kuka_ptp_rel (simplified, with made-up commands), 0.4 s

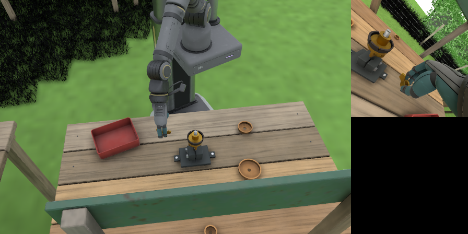R joints 47 32 0 92 24 22 -35, 463 -367 919, 0 0 -100, 85 -53 0, 11, tips 13 27 104, 20 51 105, 5 50 105. Torso joints 526. Camera 1015 -580 1740, -56 27 -78, 46 89 -3

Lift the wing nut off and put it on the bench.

PTP_REL {A1 0.84, A2 7.81, A3 1.31, A4 0.40, A5 1.62, A6 -9.20, A7 1.33}
GRIP(0.0)
